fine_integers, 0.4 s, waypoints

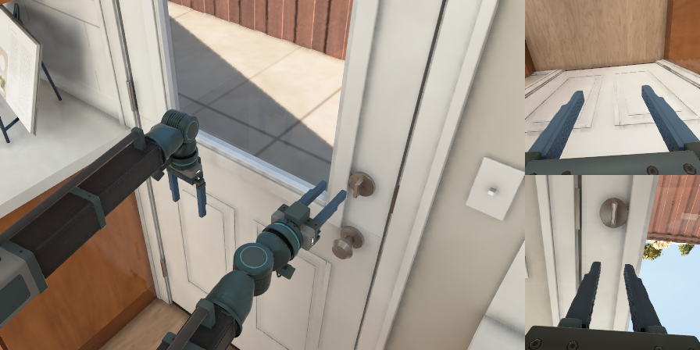R 761 -93 1172, 100 -1 -1, 1 100 0, 32. L 735 280 937, 0 0 -100, 0 100 0, 80. Camera 134 -398 1797, 61 45 -65, 61 -79 1
76052,-9315,117179,19,15845,-76,3192,73544,27999,93653,1,-31395,2,8000

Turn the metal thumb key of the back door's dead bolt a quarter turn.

76095,-9393,112905,35,15705,-70,3192,73542,28092,88953,0,-31405,-2,8000
